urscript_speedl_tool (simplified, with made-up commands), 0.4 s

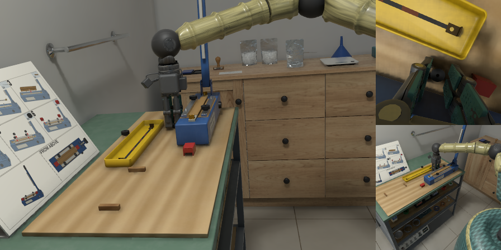R -72 318 1176, 0 100 0, 9 0 100, 31. Base. Camera 353, -3 28 96, 100 10 0

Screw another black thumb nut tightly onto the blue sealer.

speedl(in_tool([0.000, 0.000, 0.011, 0.00, 0.00, 0.00]), a=5)
rq_move(184)
set_base([0.000, 0.000, 0.000])
